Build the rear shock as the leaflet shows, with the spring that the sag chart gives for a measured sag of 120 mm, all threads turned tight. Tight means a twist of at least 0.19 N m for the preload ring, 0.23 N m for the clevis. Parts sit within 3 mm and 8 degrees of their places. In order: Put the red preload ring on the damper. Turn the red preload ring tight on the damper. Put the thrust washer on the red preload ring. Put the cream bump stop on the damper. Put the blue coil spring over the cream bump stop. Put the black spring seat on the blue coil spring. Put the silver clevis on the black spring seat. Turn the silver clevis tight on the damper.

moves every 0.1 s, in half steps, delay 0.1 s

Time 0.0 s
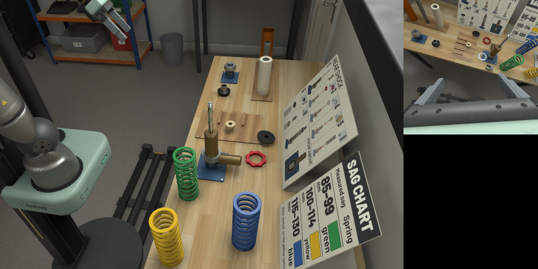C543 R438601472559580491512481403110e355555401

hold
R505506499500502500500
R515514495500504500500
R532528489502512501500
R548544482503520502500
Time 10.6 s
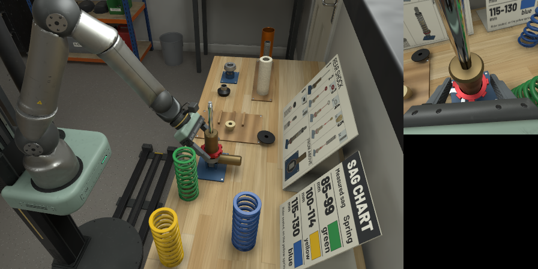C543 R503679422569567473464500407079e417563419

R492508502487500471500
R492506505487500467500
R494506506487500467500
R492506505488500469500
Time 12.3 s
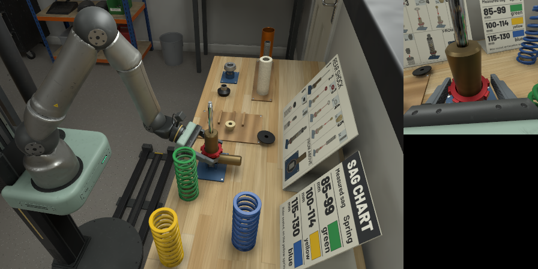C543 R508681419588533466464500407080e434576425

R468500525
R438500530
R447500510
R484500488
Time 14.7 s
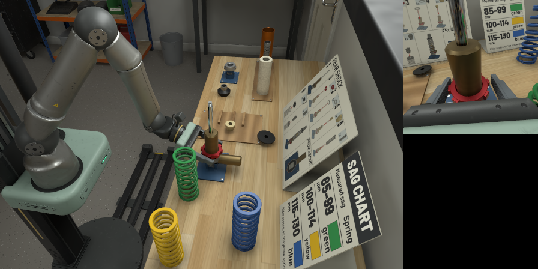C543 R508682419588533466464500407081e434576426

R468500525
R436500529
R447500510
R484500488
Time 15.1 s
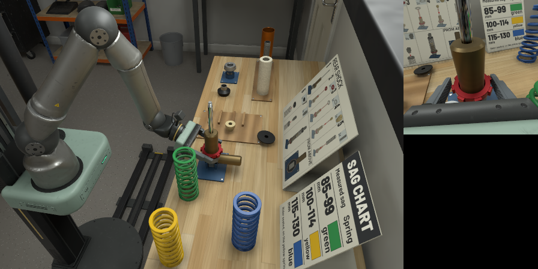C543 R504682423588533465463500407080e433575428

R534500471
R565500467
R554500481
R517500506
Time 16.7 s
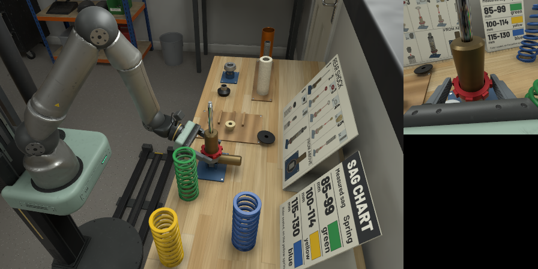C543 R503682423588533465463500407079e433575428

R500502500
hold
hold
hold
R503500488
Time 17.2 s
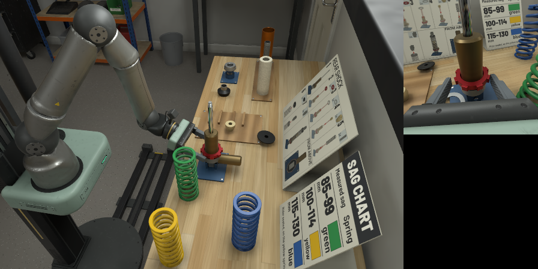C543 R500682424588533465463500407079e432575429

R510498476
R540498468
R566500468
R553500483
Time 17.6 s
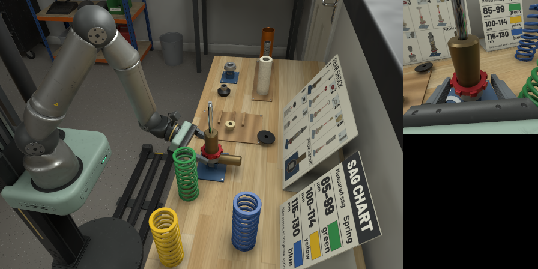C543 R504682421588533466464500407080e433575427

R515500507
R468500525
R438500530
R447498510
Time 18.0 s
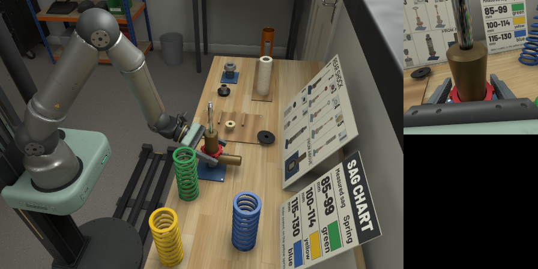C543 R508682421588533465463500407080e434576427

R482500487
R533502473
R565500469
R554500481
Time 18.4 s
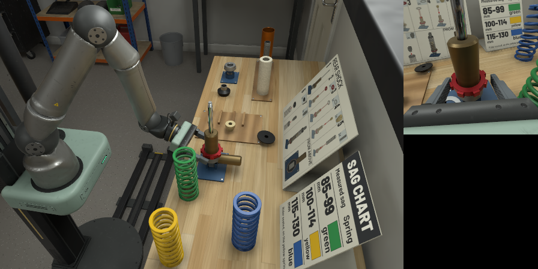C543 R504682421588533466464500407081e433575427

R517500506
R469500524
R438500530
R446500512
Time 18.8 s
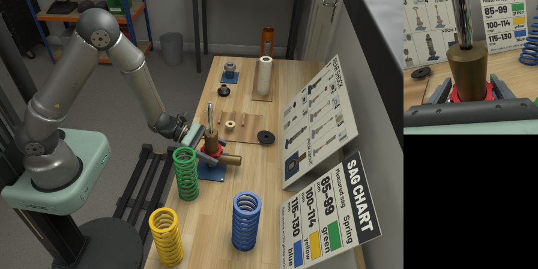C543 R508682421588533465463500407080e434576427

R484502488
R534502471
R565500467
R553500483
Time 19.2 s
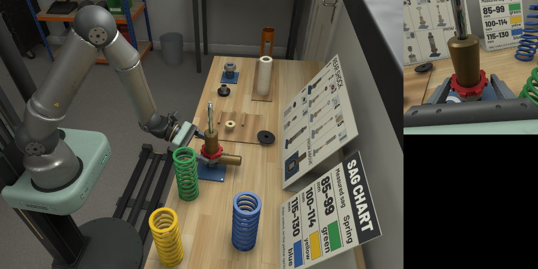C543 R504682421588533466464500407081e433576427

R517500506
R470498526
R439500528
R447500510
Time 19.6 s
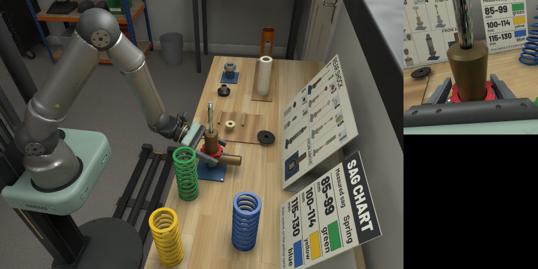C543 R508682421588533465463500407080e434576427

R481502489
R531502472
R565500467
R555500482
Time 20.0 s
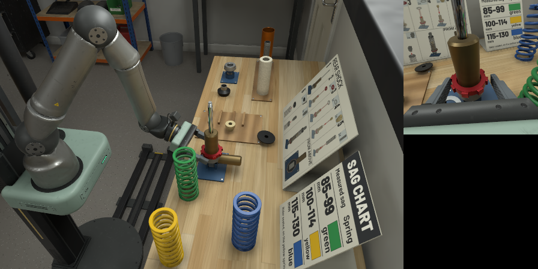C543 R504682421588533466464500407080e433576427

R517500506
R468500525
R438500530
R448498508
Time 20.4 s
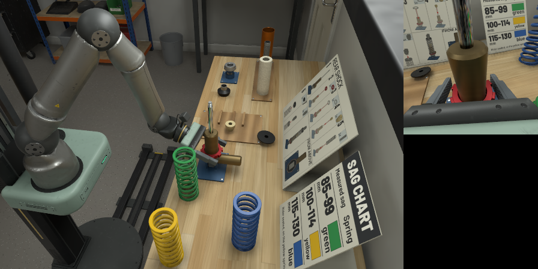C543 R508682421588533465463500407080e434576427

R484500488
R534502471
R565502467
R554502481
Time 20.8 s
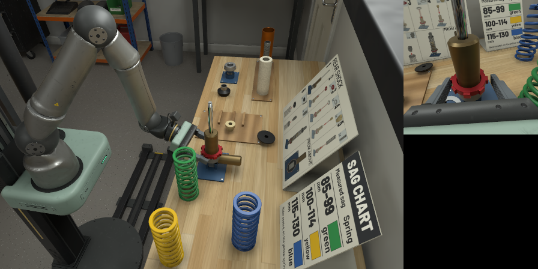C543 R504682421588533466464500407080e433576427

R517500506
R469500524
R438500530
R447500510
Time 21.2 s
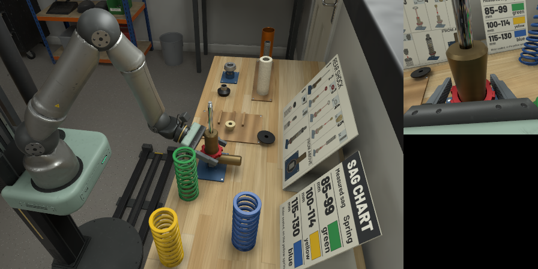C543 R508682421588533465463500407080e434576427

R482500487
R534502471
R566500468
R554500481
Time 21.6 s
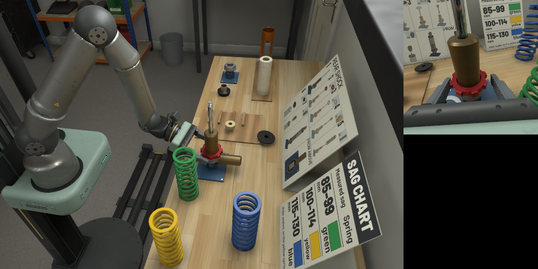C543 R504682421588533466464500407080e433576427

R516500508
R465500528
R428500534
R444500523
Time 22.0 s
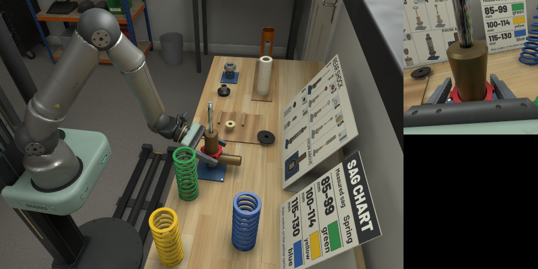C543 R507682421588533465463500407080e434576428

R481500508
hold
hold
R502502489
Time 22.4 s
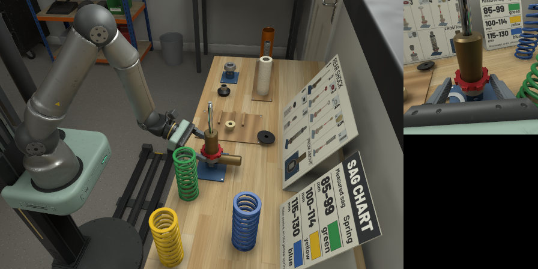C543 R500682424588533465463500407079e432575430

R510502476
R540500468
R566500468
R553500483
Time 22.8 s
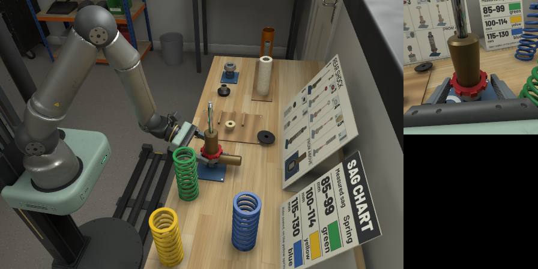C543 R504682421588533466464500407080e433576427

R517500506
R469500524
R438500530
R446498512
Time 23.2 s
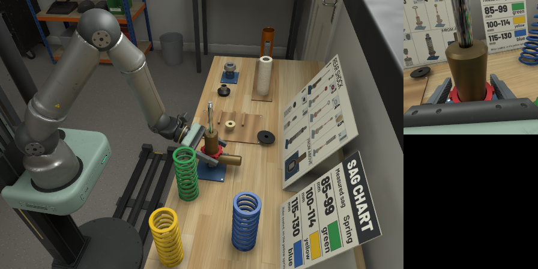C543 R508683421588533465463500407080e434577427

R481500489
R532502470
R565502469
R554500481
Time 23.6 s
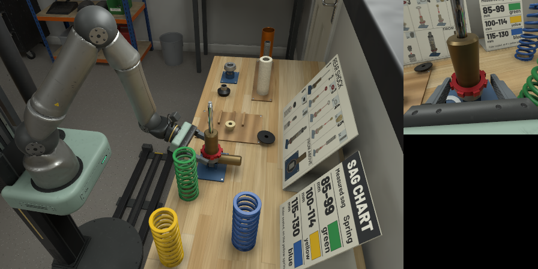C543 R504682421588533466464500407081e433576428

R517500506
R469500524
R438500530
R446498512
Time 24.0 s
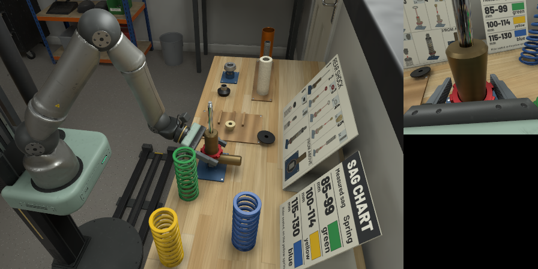C543 R508683421588533465463500407080e434577428

R484500488
R534502471
R565502467
R554502481
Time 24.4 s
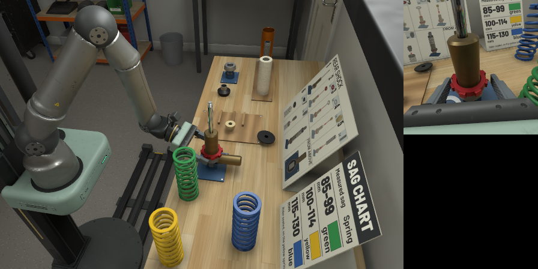C543 R504682421588533466464500407081e433576428

R517500506
R468500525
R438500530
R447500510
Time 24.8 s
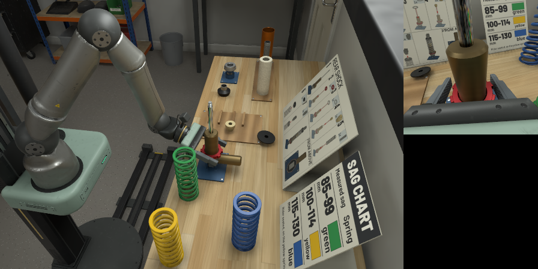C543 R508683421588533465463500407080e434577428

R482500487
R532502470
R565500467
R553500483
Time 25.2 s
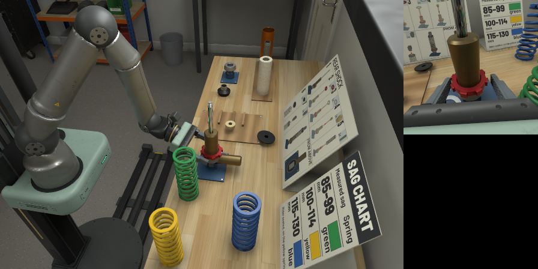C543 R504683421588533466464500407081e434576428

R517500506
R471500525
R439500528
R447500510
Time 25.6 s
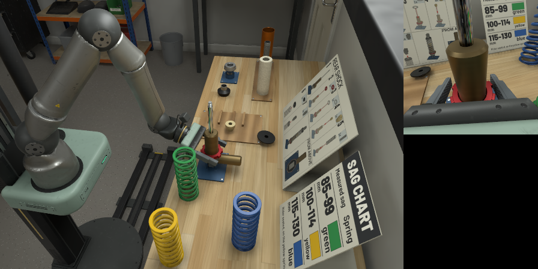C543 R508683421588533465463500407080e434577428

R483500490
R534502471
R565500467
R554500481
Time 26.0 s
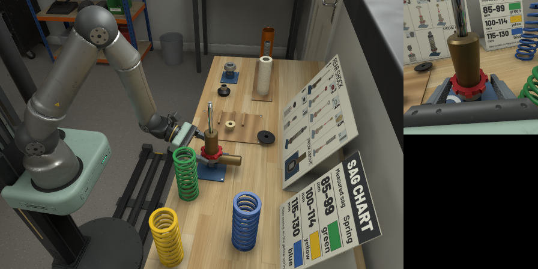C543 R504683421588533466464500407081e434576428

R517500506
R469500524
R438500530
R447500510
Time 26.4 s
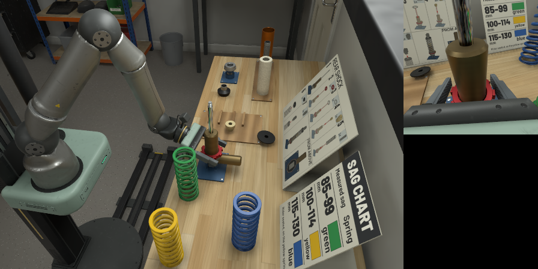C543 R508683421588533465463500407080e435577428

R485500486
R534502471
R564500468
R554500481
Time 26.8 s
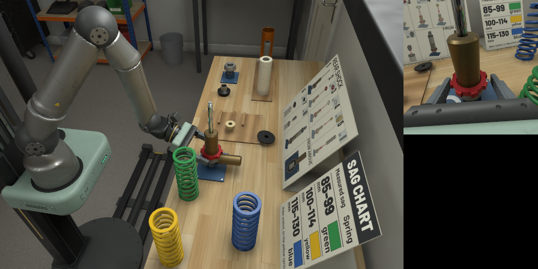C543 R504683421588533466464500407081e434576428

R517500506
R466500526
R428500534
R443498524
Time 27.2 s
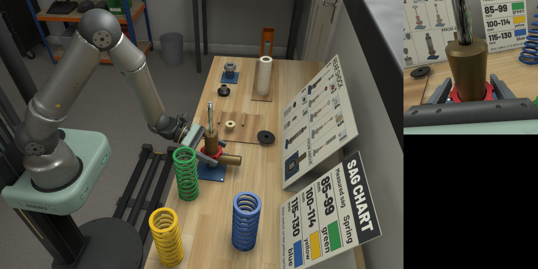C543 R507683421588533465463500407080e434577428

hold
R500502500
hold
R501500498
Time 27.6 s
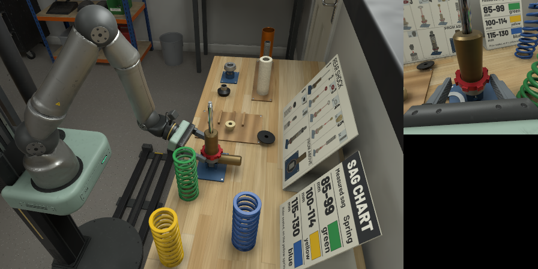C543 R500683424588533465463500407079e432576430

R502500489
R509500477
R540502468
R566502468
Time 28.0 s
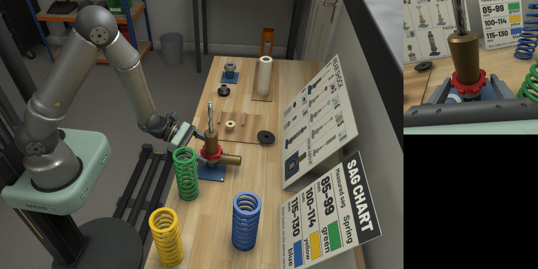C543 R502683422588533466464500407081e433576429

R553500483
R517500506
R469500524
R436500529
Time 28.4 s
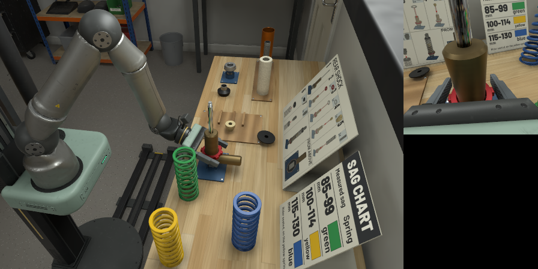C543 R510683420588533465463500407079e435577427

R446498512
R484500488
R532502470
R565500469
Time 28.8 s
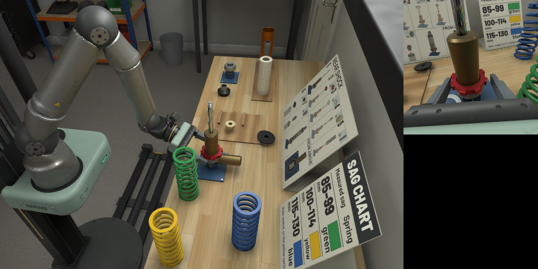C543 R502683422588533466464500407081e433576429

R554500481
R517500506
R468500525
R439500528
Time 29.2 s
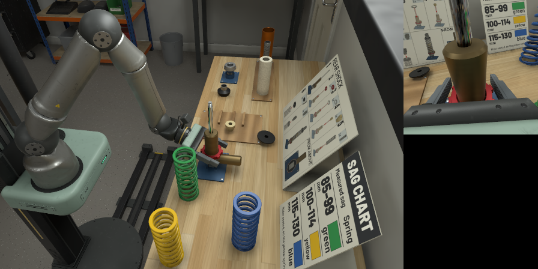C543 R510683420588533465463500407080e435578427

R446500512
R482500487
R532500470
R566500468
